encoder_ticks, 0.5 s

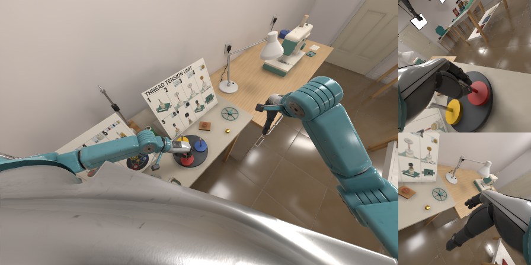R joints 43 24 -44 120 21 -105 51, 456 -123 1143, 0 0 -100, 100 0 0, 96, tips 15 -12 123, 21 106 124, 4 106 125. L joints 3 49 -43 114 45 -36 -14, 312 158 923, 7 -10 -99, -57 82 -12, 0, tips 15 -39 124, 24 -55 125, 6 -53 125. Torso joints 488. Base. Head 17 58. Camera 89 21 1531, 51 16 -84, 30 -95 0
2541,2322,1553,3410,2291,853,2626,96,15,-12,123,21,106,124,4,106,125,2085,2610,1555,3350,2562,1637,1893,0,15,-39,124,24,-55,125,6,-53,125,488,0,0,2048,2246,2703

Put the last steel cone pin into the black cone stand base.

2541,2321,1552,3408,2291,854,2625,96,15,-12,123,21,106,124,4,106,125,2086,2603,1539,3309,2575,1671,1864,0,16,-51,120,22,-49,123,6,-48,122,488,0,0,2048,2246,2703
